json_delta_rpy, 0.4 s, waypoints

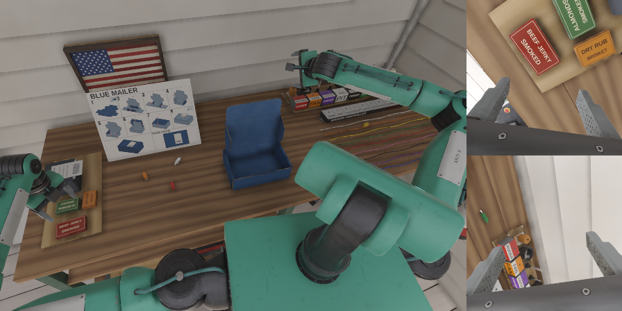R 751 -178 368, 83 9 -55, 55 9 83, 100. L 389 666 157, 1 0 -100, 87 -50 0, 82. Base. Camera -65 179 893, 63 -10 -77, -13 -99 2

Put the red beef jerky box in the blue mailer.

{"right": {"position": {"x": 0.0, "y": 0.4, "z": -1.0}}, "left": {"position": {"x": -1.3, "y": 2.6, "z": -51.3}, "rotation": {"roll": -0.4, "pitch": -0.1, "yaw": 33.4}, "grip": 0.71}, "base": {"forward": 0.3, "left": 0.2, "turn_left": 0.0}}
